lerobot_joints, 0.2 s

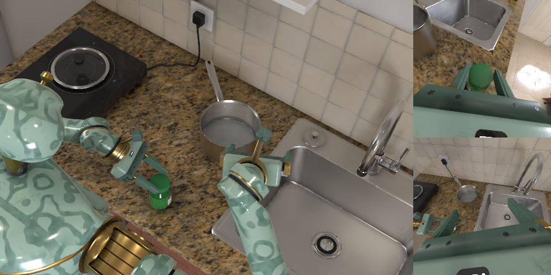R joints 23 78 20 140 110 -94 -127, 396 -317 407, 79 23 -57, 37 -92 13, 110. L joints 40 29 -66 118 -147 55 -16, 369 -63 104, 22 -79 -57, -96 -27 0, 53. Torso joints 428. Camera -279 -588 1391, 52 31 -80, 57 -82 5
{"right_j1.pos": 22.7, "right_j2.pos": 78.0, "right_j3.pos": 20.3, "right_j4.pos": 140.2, "right_j5.pos": 109.7, "right_j6.pos": -93.7, "right_j7.pos": -127.0, "right_grip.pos": 100, "left_j1.pos": 40.1, "left_j2.pos": 29.0, "left_j3.pos": -66.1, "left_j4.pos": 117.8, "left_j5.pos": -147.2, "left_j6.pos": 55.5, "left_j7.pos": -16.0, "left_grip.pos": 48, "t1.pos": 428.1}

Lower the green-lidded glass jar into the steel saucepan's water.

{"right_j1.pos": 22.6, "right_j2.pos": 78.0, "right_j3.pos": 20.4, "right_j4.pos": 140.3, "right_j5.pos": 109.8, "right_j6.pos": -93.8, "right_j7.pos": -127.0, "right_grip.pos": 100, "left_j1.pos": 41.8, "left_j2.pos": 29.0, "left_j3.pos": -65.5, "left_j4.pos": 119.5, "left_j5.pos": -147.2, "left_j6.pos": 57.8, "left_j7.pos": -15.0, "left_grip.pos": 39, "t1.pos": 428.2}
